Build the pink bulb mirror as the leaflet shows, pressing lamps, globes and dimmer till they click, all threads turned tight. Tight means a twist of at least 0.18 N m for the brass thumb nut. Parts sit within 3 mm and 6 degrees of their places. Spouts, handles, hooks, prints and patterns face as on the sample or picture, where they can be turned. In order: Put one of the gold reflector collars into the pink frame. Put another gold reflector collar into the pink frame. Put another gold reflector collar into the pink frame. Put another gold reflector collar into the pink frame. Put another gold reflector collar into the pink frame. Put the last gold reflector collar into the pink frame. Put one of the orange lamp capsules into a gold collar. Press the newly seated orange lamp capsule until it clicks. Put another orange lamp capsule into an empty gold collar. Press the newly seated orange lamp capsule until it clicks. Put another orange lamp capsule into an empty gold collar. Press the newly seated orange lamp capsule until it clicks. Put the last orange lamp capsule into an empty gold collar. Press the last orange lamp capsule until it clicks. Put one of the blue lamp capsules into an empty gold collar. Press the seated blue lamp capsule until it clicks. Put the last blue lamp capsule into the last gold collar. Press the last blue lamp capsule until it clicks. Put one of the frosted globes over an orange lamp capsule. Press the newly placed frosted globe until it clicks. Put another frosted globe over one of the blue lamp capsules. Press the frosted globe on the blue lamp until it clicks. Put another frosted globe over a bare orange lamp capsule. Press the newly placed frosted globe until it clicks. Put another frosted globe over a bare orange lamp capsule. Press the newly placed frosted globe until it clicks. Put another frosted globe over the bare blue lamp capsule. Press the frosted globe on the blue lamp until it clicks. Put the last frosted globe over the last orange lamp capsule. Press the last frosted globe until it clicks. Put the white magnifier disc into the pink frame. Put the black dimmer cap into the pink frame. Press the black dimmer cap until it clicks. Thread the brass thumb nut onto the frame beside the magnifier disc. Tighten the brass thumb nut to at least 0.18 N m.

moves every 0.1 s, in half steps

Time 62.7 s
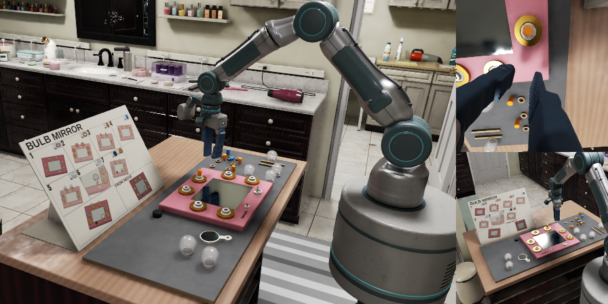C522 R495635563500600500429500570027e565518528

R537510611500522500500
R536514609501522502500
R537518608503522500500
R537520608503522500500
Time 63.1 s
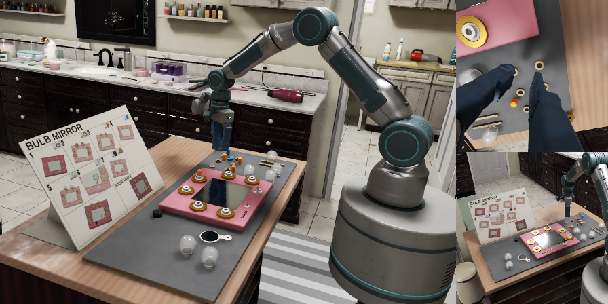C522 R502637586500600499441500581027e568522540

R536524603502520499500
R529522586500518500500
R521518561501512502500
R512508529503506500500
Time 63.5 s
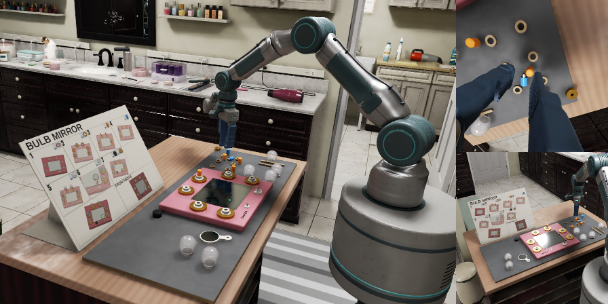C522 R507641604500600499452501588027e569529550

R505504509
hold
hold
hold
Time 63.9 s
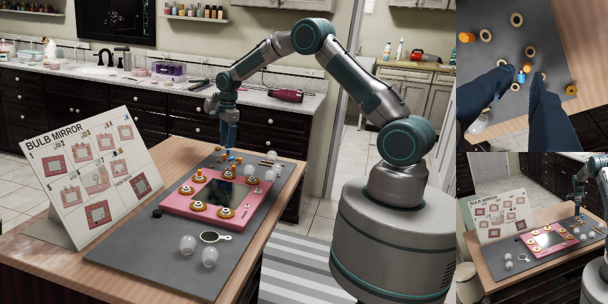C522 R508642606500600500452500588027e569529551

R503500497
R500510497500504500500
R499528498500508500500
R497546497500510500500
